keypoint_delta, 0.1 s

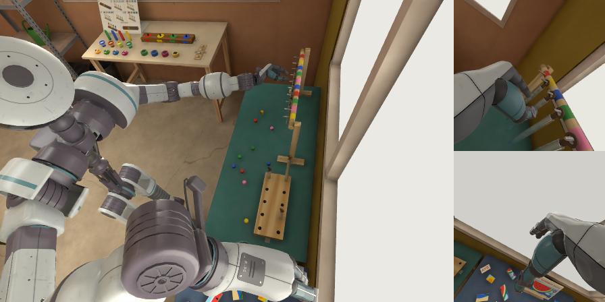R 4 506 50, 0 100 0, 97 0 -26, 119, tips 21 -14 152, 30 130 154, 6 130 155. L 212 965 1110, 93 36 -11, -11 -3 -99, 14, tips 22 -34 153, 23 -82 154, 9 -54 93. Base. Camera 1253, -11 83 54, 99 13 0

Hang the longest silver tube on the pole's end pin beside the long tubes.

R502502499499499500499500500t500500500 L476503426502506517498505508t500500500i500500500m499499500 B500500500
